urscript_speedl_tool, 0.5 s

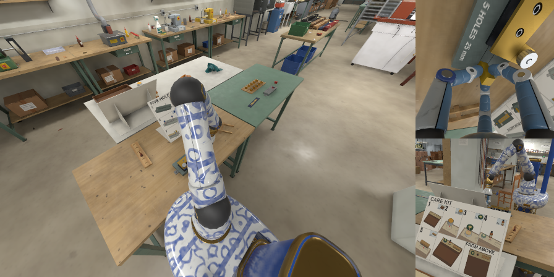R -22 713 558, -22 95 20, -70 -30 65, 12, tips 0 -12 144, 12 8 145, -13 8 145. Base. Camera 761, 0 76 65, 100 0 0

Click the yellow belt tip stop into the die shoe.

speedl(in_tool([-0.002, 0.003, -0.006, 0.00, 0.00, 0.00]), a=5)
rq_move(228)
set_thumb([0.000, 0.000, 0.000])
set_index([0.002, -0.003, 0.001])
set_middle([-0.002, -0.003, -0.001])
set_base([0.000, 0.000, 0.000])
